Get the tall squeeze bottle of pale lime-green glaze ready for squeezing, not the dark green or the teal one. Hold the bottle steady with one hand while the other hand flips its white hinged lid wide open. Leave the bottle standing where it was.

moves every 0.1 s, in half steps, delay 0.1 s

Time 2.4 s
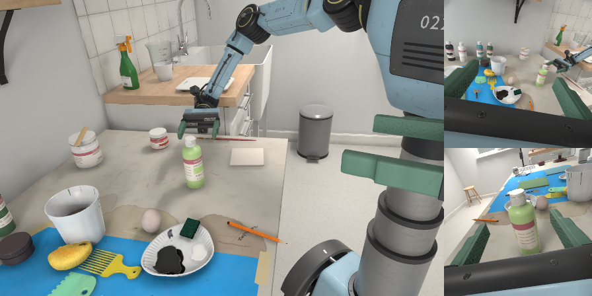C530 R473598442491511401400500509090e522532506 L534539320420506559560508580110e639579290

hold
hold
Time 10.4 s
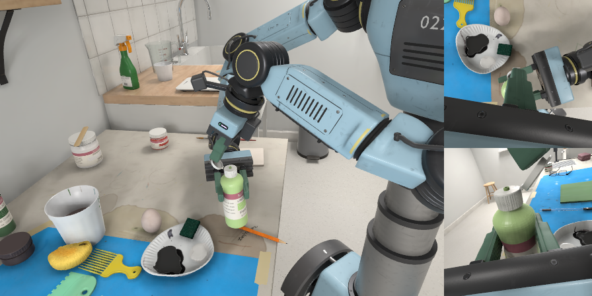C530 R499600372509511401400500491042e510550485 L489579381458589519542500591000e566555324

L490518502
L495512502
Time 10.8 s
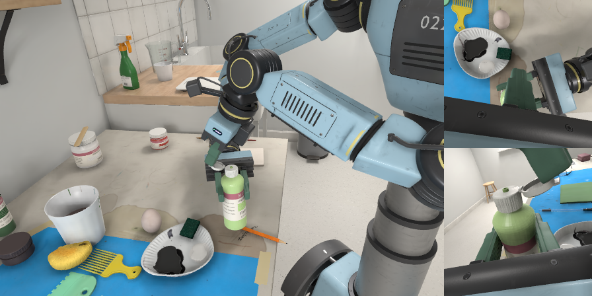C530 R499600372509511401400500491042e510550485 L487582382458588520542500591000e566555325

L520462495
L537460490
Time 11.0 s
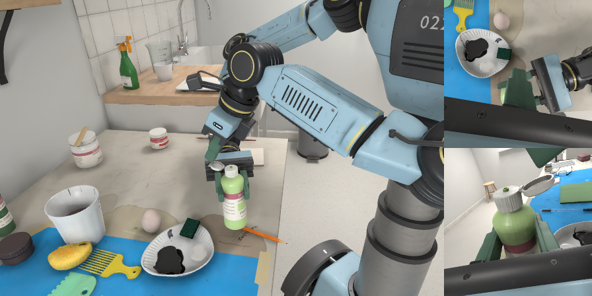C530 R499600372509510401400500491042e510550485 L488578381458588520542500591000e566554325

L557460481e517512466
L570464475
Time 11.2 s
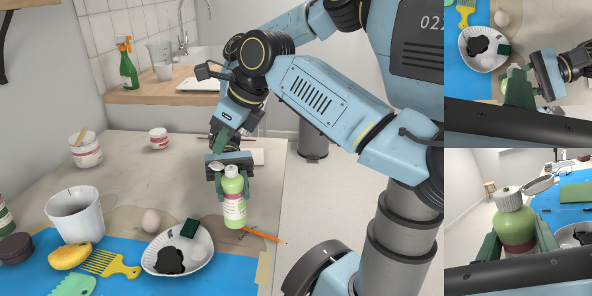C530 R499600372509510401400500491042e510550485 L493574380457588520542500591000e566553322

L549480482
L519494494
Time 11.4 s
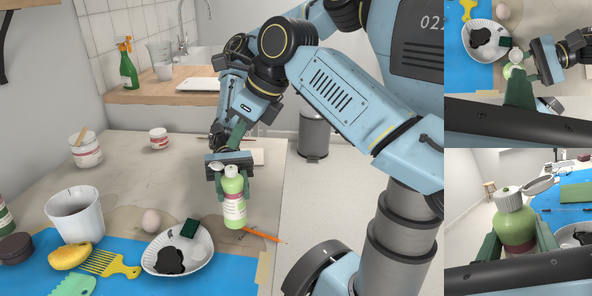C530 R499600372509510401400500491042e510550485 L500570377457588520542500591000e569555318

hold
hold
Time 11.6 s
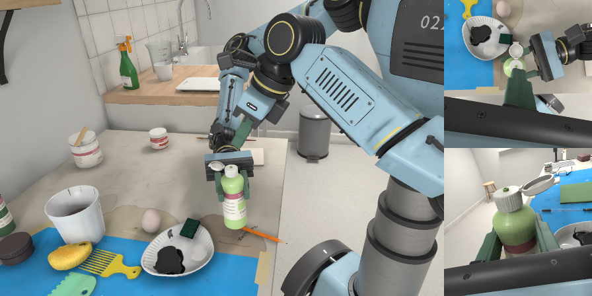C530 R499600372509510401400500491042e510550485 L501570377457588520542500591000e569556317

hold
R489498518500502500500 L505498496
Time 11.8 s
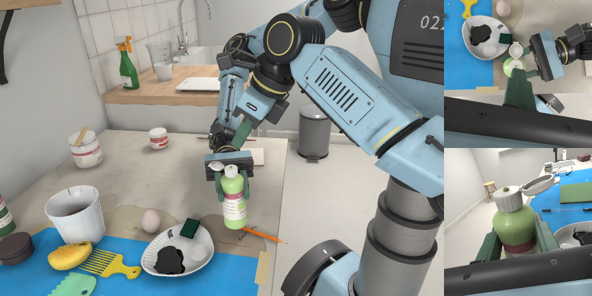C530 R499600372509510401400500491042e510550485 L501570377457588520542500591000e569556317

R477500541502504499500 L511494491
R463500565503506501500 L520490486
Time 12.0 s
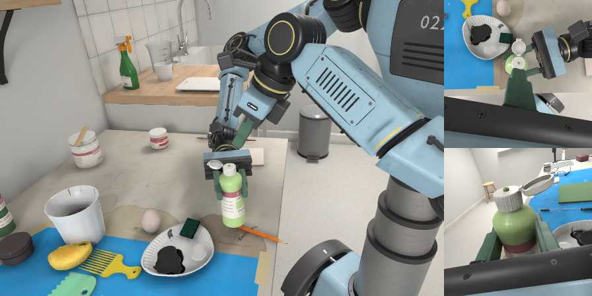C530 R497600375508511401400500492042e511550485 L502570376458588520542500591000e569556316

R455500580503508501500 L526488484
R450500588503510501500e513464538 L528488483
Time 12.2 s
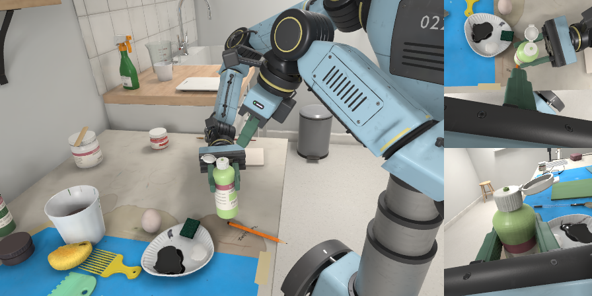C530 R493600383505512401400500495042e512547489 L505568375457588520542500591000e570556315

R450500588503510501500e513464534 L527488481
R449500587503508501500e513470529 L527486481e510492474
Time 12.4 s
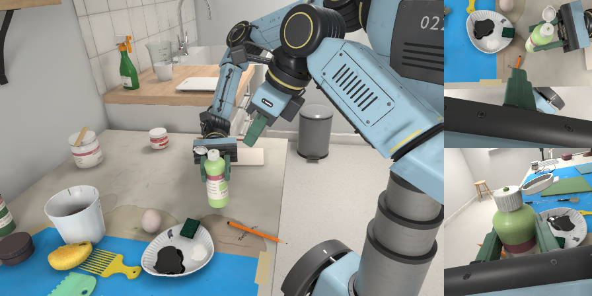C530 R487600393501513401400500499042e513543494 L508567373457588520542500591000e572556312

R450500588504508500500 L527486481e509482465
R450500588503510501500 L527488481e509486467
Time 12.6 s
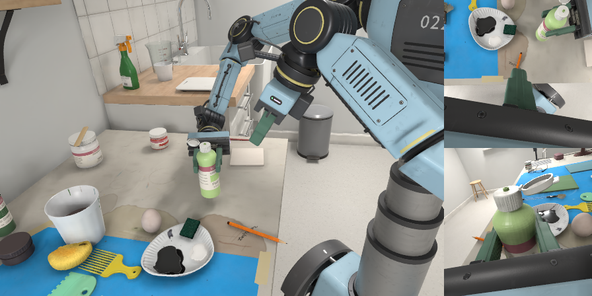C530 R482600402498515401400499502042e515540497 L511565371457588520542500591000e573556309

R452502583503510501500 L528488483e511494475
R460512571502508499500 L528486483e511488471
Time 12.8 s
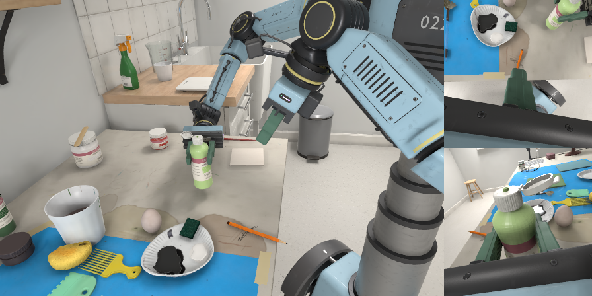C530 R476601412494516401400499506042e516537500 L514564369457588520542500591000e574554306

R469520553502506499500 L527486481e510478465
R484528527 L527488481e512484468
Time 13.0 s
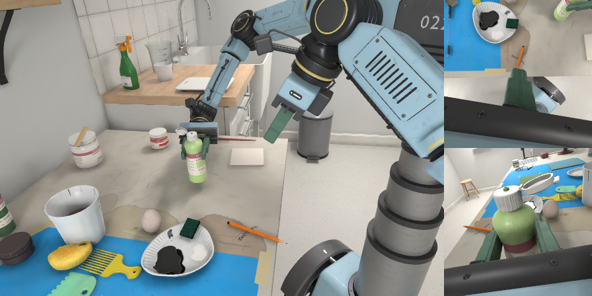C530 R472602420492517402400499508042e517536501 L517562367457588520542500591000e575553303

R495530509 L525488482e513492476
R500524500 L522490486e511492480
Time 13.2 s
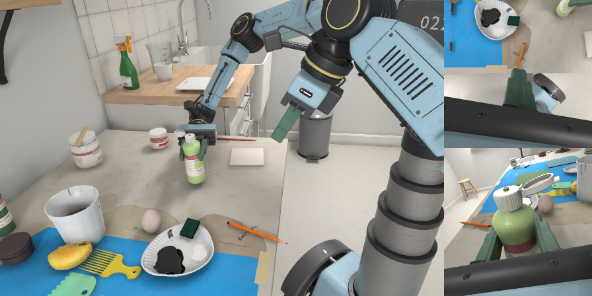C530 R471605422491517402400499509042e517538500 L520561365457588520542500591000e576551299

R500514500 L516492491e507488481
R500506500 L508496494e504492489
